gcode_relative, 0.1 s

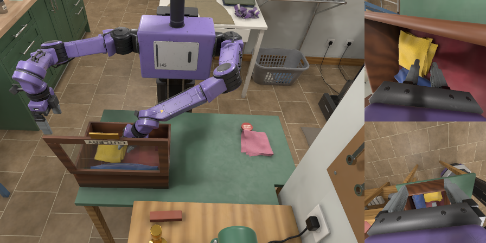R 493 -447 224, 0 0 -100, -100 -1 0, 92. L 475 -205 49, 1 -54 -84, -1 84 -54, 30. Base. Camera 1131 8 931, -68 2 -73, -1 100 4

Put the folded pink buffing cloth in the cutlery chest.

T2 G91 G1 X-0.4 Y1.2 Z0.6
